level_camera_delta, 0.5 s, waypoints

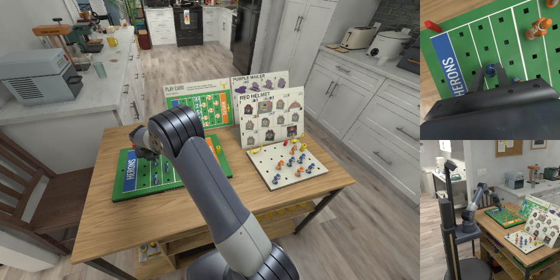R -275 648 554, -8 94 34, 97 0 24, 29. Base. Head -14 44. Camera 726, 0 69 72, 100 0 0

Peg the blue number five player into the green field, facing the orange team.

R578451502497512501503
